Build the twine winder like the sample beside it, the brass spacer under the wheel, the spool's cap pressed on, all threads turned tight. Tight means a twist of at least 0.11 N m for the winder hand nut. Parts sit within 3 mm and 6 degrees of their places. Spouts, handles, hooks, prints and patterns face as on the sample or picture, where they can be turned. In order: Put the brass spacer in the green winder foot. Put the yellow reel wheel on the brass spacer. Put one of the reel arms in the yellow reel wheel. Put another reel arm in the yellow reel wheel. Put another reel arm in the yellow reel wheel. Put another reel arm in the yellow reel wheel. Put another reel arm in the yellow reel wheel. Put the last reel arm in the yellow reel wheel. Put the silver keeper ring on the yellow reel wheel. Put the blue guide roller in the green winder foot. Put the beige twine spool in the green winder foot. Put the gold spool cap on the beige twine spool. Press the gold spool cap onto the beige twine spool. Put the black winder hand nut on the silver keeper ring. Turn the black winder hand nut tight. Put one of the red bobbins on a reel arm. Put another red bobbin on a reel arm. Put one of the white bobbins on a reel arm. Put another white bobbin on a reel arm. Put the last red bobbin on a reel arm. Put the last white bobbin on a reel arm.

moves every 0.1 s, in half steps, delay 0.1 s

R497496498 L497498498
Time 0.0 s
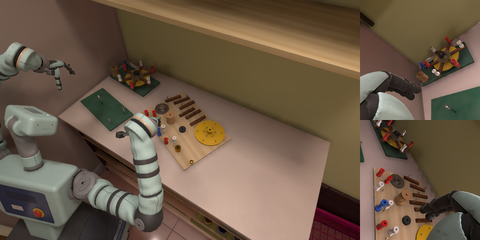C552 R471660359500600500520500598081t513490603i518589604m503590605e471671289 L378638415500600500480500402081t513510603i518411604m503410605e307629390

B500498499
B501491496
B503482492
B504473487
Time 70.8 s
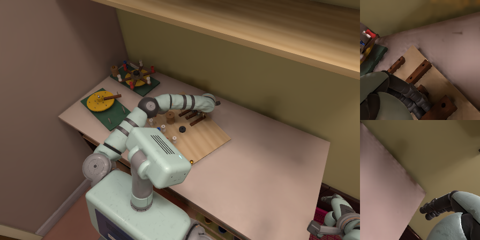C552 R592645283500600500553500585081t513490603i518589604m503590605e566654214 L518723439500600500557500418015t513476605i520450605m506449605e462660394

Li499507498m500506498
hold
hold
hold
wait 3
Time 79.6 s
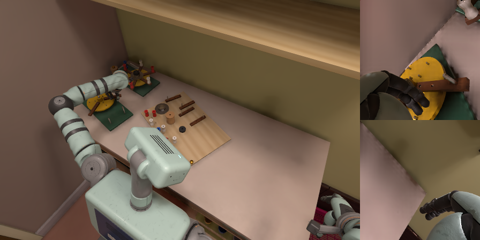C552 R591645283500600500553500585081t513490603i518589604m503590605e567654214 L405706453497600494588500453026t513480605i520441605m506441605e377650390

L607496520502524497500
L609498522502524497500
L609498522502524497500
L609496522504524498500
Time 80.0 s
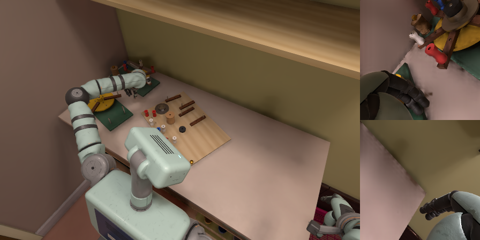C552 R591645283500600500553500585081t513490603i518589604m503590605e566654214 L430706458497600496578500438026t513480605i520441605m506441605e393647398

L609496522504524498500
L609496522502524497500
L607496520504524495500
L607496520504524495500
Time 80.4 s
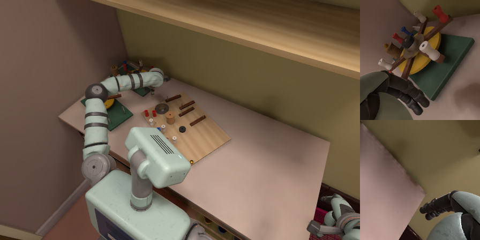C552 R592645283500600500553500585081t513490603i518589604m503590605e566654214 L455706464497600497565500424026t513480605i520441605m506441605e411648403

L606498522502524497500
L603502522502524497500
L583516520502520497500
L558530513502514497500
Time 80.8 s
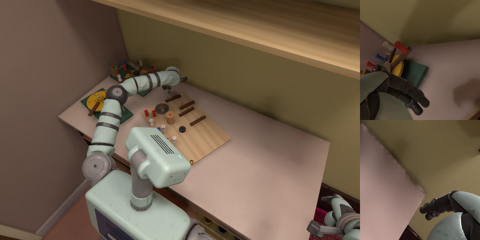C552 R592645283500600500553500585081t513490603i518589604m503590605e566654214 L479706469499600498550499414026t513480605i520441605m506441605e431654405

L530532507504508498500
L508526503
L497514500
L496502499
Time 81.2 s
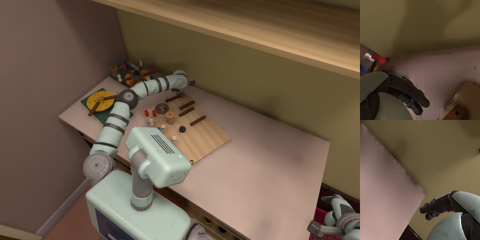C552 R592645283500600500553500585081t513490603i518589604m503590605e566654214 L488714471500600500544500410026t513480605i520441605m506441605e438660405

hold
hold
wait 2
L493496500
hold
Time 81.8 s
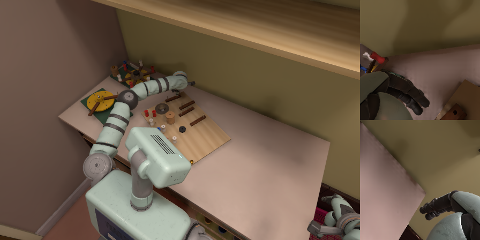C552 R592645283500600500553500585081t513490603i518589604m503590605e566654214 L488714471500600500544500410026t513480605i520441605m506441605e438660405

hold
hold
L497508498
L497520498
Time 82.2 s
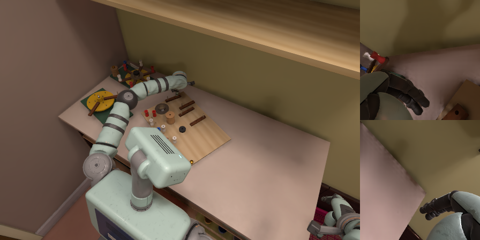C552 R592645283500600500553500585081t513490603i518589604m503590605e566654214 L488714471500600500544500410026t513480605i520441605m506441605e438660405

L498528496498502499500
L498532496
L497528498
L498518499
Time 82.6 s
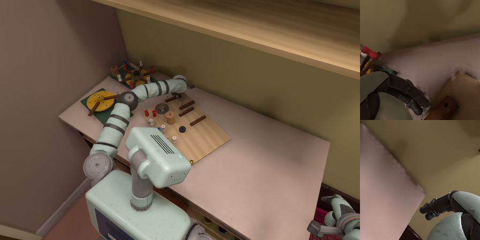C552 R592645283500600500553500585081t513490603i518589604m503590605e566654214 L488721471500600499544499410026t513480605i520441605m506441605e438663406

L497508498
hold
hold
Lt499501500
Lt499497500i500502500m500502500
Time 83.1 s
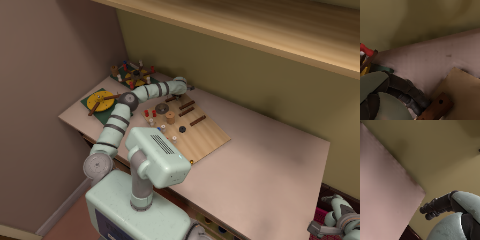C552 R592645283500600500553500585081t513490603i518589604m503590605e566654214 L488723471500600499544499410026t513480605i520441605m506441605e438664406

L497498500t499495500i500504500m500504500
L496498502m500504500
Lt500495500i500504500m500505500
Lt500495500i500504500m500505500
Lt500494499i500504500m500505500
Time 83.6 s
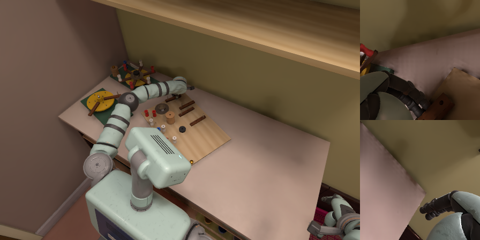C552 R592645283500600500553500585081t513490603i518589604m503590605e566654214 L488723471500600499544499410017t513476605i520445605m506446605e438664406

Lt500496499i500504500m500501500
Lt500498499i500501500
Lt500493498i500501499m500503499
Lt501488497i499503499m499505498
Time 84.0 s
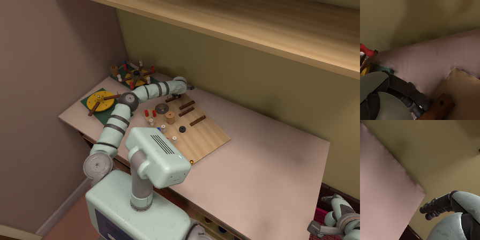C552 R592645283500600500553500585081t513490603i518589604m503590605e566654214 L488723471500600499544499410015t513475605i520448605m506448605e438664406

Lt501485496i499505498m499506497
hold
Lt501487496i499506498m500506497
L496496499
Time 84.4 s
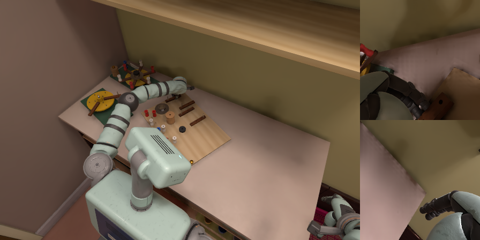C552 R592645283500600500553500585081t513490603i518589604m503590605e566654214 L488723471500600499544499410013t513473605i520448605m505448605e438664406

L496492499m500506498
L490480497
L478468496e483478500
L450464493500502500500e453468502
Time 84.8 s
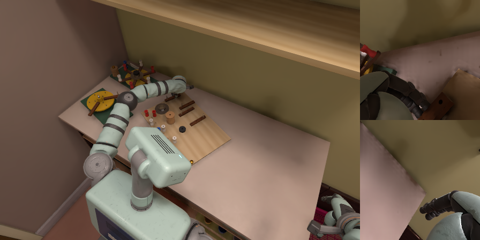C552 R592645283499600500553500585081t513490603i518589604m503590605e566654214 L486721471500600500544499410013t513473604i520448605m505448605e437663406

L422466491500504500500e420464503
L398466489500504500500
L385472486500504500500
L382472487499504502500
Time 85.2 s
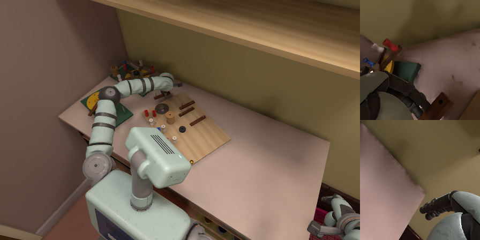C552 R592645283500600500553500585081t513490603i518589604m503590605e566654214 L469714469500600500541500409013t513473604i520448605m505448605e420655406

L382472487497504500500
L382470487498504499500
L381470486500504500500
L381472486499504502500
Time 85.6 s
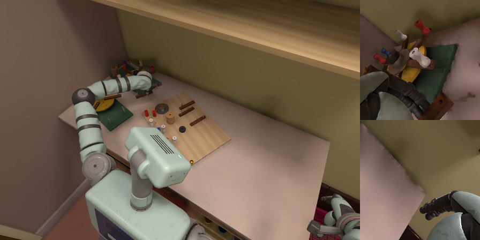C552 R592645283499600500553500585081t513490603i518589604m503590605e566654214 L443708466501600500538500407013t513473604i520448605m505448605e394652400

L382472487499504502500
L382472487499504502500
L382470487499504502500
L384470488500504500500
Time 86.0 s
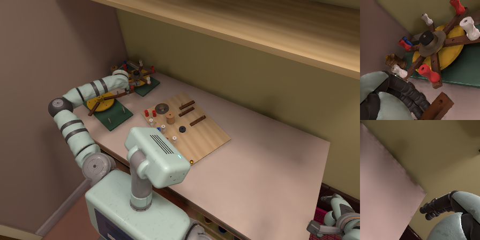C552 R591645283500600500553500585081t513490603i518589604m503590605e566654214 L417702462500600500535500406013t513473604i520448605m505448605e373654388

L385472486500506500500
L384472485
L385472486500504500500
L385472486499504502500e463526452
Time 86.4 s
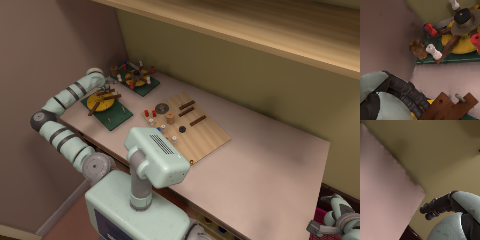C552 R591645283500600500553500585081t513490603i518589604m503590605e567654214 L394697460500600500531500405013t513473604i520448605m505448605e359657375

L387476488499504502500
L398500489500504500500
L416526489500504500500
L449548492
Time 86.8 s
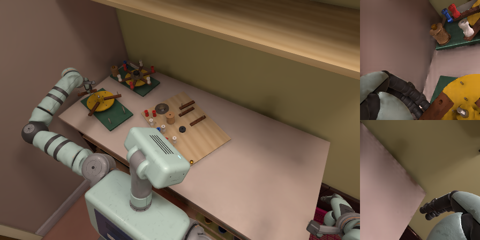C552 R591645283500600500553500585081t513490603i518589604m503590605e567654214 L367695457501600500528500404013t513473604i520448605m505448605e352662365

L479560494
L494552498t500488496m500507497
L500534497
L501514498
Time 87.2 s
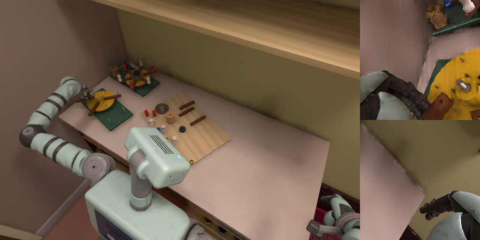C552 R591645283500600500553500585081t513490603i518589604m503590605e567654214 L362707456501600499527499404013t513473604i520448605m506448605e351664361

hold
L500498497
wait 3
L501496498
L502496497
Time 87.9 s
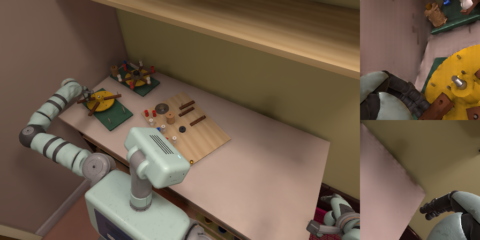C552 R591645283500600500553500585081t513490603i518589604m503590605e567654214 L363708456501600500527499404013t512473604i520448605m506448605e350664361

L502496497e500506503
hold
hold
hold
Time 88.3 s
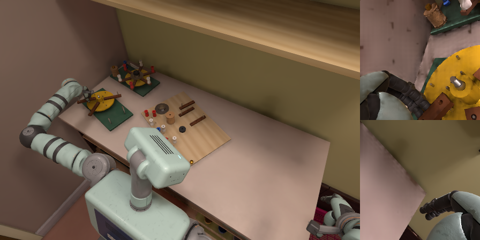C552 R591645283500600500553500585081t513490603i518589604m503590605e567654214 L363708456500600499527499404013t512473604i520448605m506448605e350665361

L500502497502502504500
L500508497
L500510497
L500510497502500501500
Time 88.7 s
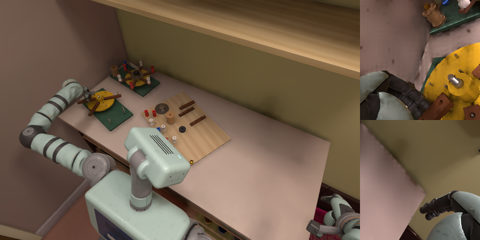C552 R591645283500600500553500585081t513490603i518589604m503590605e567654214 L363710456499600500526501404013t512473604i520448605m506448605e350665361

L500510497
L500508497
hold
L500498500
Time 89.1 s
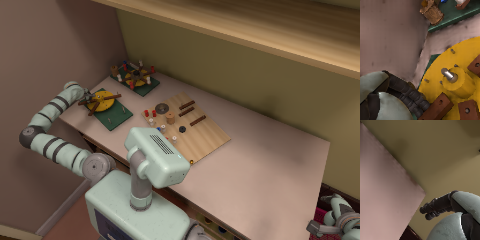C552 R591645283500600500553500585081t513490603i518589604m503590605e567654214 L363713455498600501526501404013t512473604i520448605m506448605e350665361

Lt502488497m499507497
hold
L500496497
L500496493500492500500
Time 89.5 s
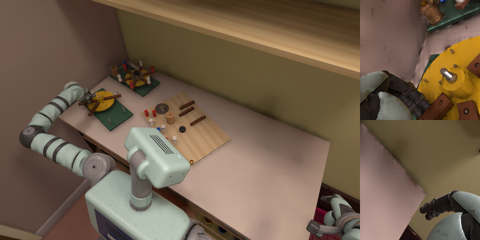C552 R591645283500600500553500585081t513490603i518589604m503590605e567654214 L363713456498600501526501404013t513473605i520448605m506448605e350665361

L502496491500484500500
L503496490500480500500
L505496486500476500500
L506496485500470500500
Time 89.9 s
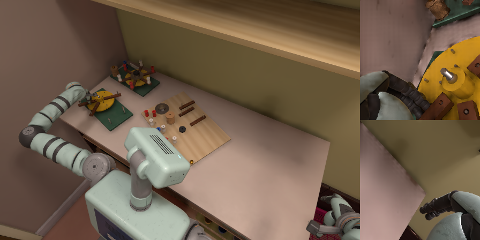C552 R591645283500600500553500585081t513490603i518589604m503590605e567654214 L363713454498600501536501407013t513473605i520448605m505448605e350664361

L506496485500468500500
L508496483500466500500e504500511
L510496483500464500500
L512498484500462500500
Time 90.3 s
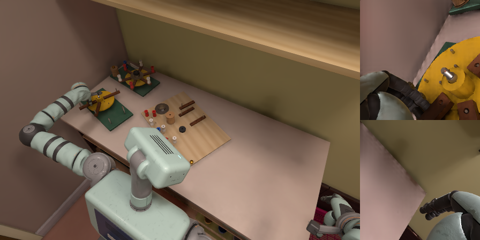C552 R591645283500600500553500585081t513490603i518589604m503590605e567654214 L365713451498600500558501418013t513473605i520448605m505448605e351663362

L514498485500460500500
L514496485500462500500
L514496488500462500500
L514496488500464500500
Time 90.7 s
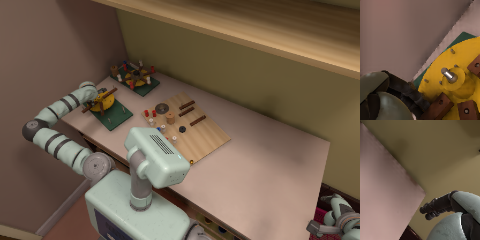C552 R591645283500600500553500585081t513490603i518589604m503590605e567654214 L368713448498600500579501439013t513473605i520448605m505448605e354660366

L514496491500466500500
L513498492500470500500
L510498493500474500500
L509496494500478500500
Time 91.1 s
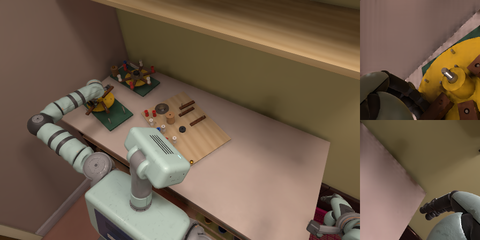C552 R591645283500600500553500585081t513490603i518589604m503590605e567654214 L371713446498600500592502461013t513473605i520448605m505448605e357658372

L508496496500482500500t500488496
L505498496500490500500
hold
hold
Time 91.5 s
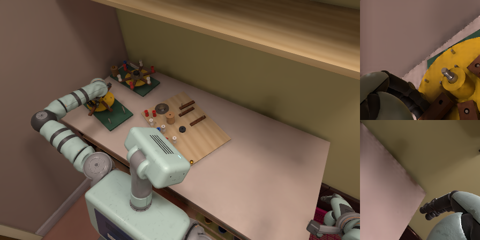C552 R591645283500600500553500585081t513490603i518589604m503590605e567654214 L373713446498600500596502474013t513473605i520448605m505448605e359658375

hold
Lt500494499i500503500m500503499
Lt500499500i500501500m500501500
Lt500501500i500499500m500499500
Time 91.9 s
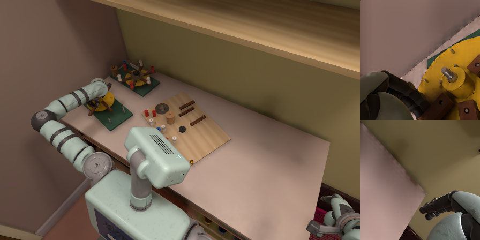C552 R591645283500600500553500585081t513490603i518589604m503590605e567654214 L373713446498600499596502474013t512474605i520448605m505448605e359658375

Lt500501500i500498500m500498500
Lt500502500i500497500m500498500
Lt500502500i500497500m500497500
Lt500505500i500495500m500495500
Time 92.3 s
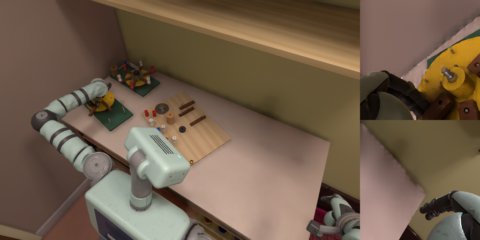C552 R591645283500600500553500585081t513490603i518589604m503590605e567654214 L373713446498600499596502474018t512476605i520445605m506446605e359658375

Li500497500
Li500498500
hold
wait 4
L501490498
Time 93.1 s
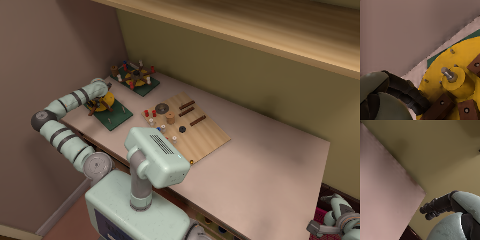C552 R591645283500600500553500585081t513490603i518589604m503590605e567654214 L373713446498600499596502474027t512480605i520442605m506441605e359658375

L508476499
L530470503500504500500
L560474507500508500500
L584484511500512500500
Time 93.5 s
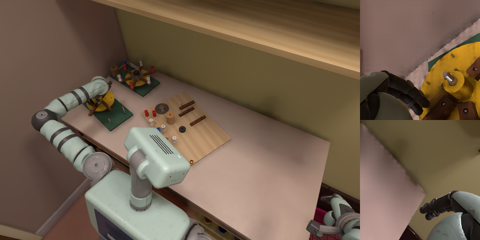C552 R591645283500600500553500585081t513490603i518589604m503590605e567654214 L376709446498600500596501472027t512480605i520442605m506441605e360657376

L602492514500516500500
L609496514500516500500
L613496512500516497500e564484551
L613496512500518497500
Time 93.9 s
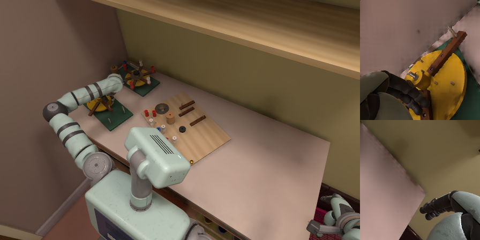C552 R591645283500600500553500585081t513490603i518589604m503590605e567654214 L398707450498600500593502462027t512480605i520442605m506441605e370656386

L612496514501518498500
L612498511501516498500
L612498507501516498500
L613496502501518498500
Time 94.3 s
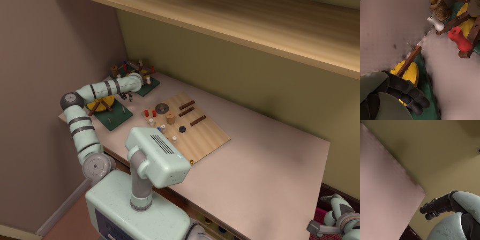C552 R591645283500600500553500585081t513490603i518589604m503590605e567654214 L424707453498600500587501451027t512480605i520442605m506441605e386652396

L612496497500518500500
L610498493500518500500
L611498488501518498500
L612498484501518498500
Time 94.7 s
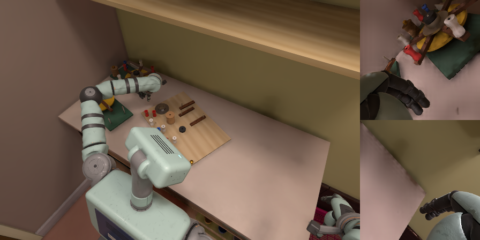C552 R592645283500600500553500585081t513490603i518589604m503590605e567654214 L449707454498600500579501439027t512480605i520442605m506441605e404651403

L612496481501518498500
L610496477500518497500
L609498474500518497500
L609498474501518498500
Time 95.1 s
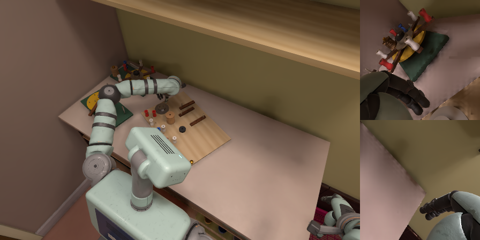C552 R592645283500600500553500585081t513490603i518589604m503590605e567654214 L475707450498600500570501429027t512480605i520442605m506441605e423652405

L606498475501518498500
L598502476501516498500
L583508480501514498500
L558514486501510498500
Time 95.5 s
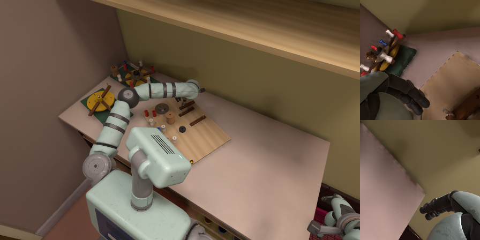C552 R592645283500600500553500585081t513490603i518589604m503590605e566654214 L499708445499600500560501420027t512480605i520442605m506441605e443655402

L530520493500506497500
L510516497
L498506499
hold
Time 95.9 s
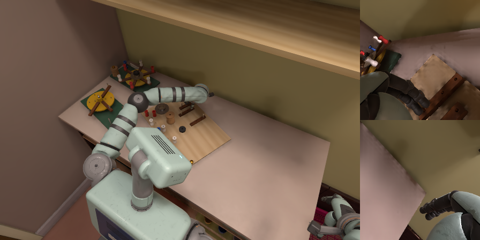C552 R592645283500600500553500585081t513490603i518589604m503590605e566654214 L509712443499600500556500417027t512480605i520442605m506441605e451659400

hold
hold
hold
L494498501
hold
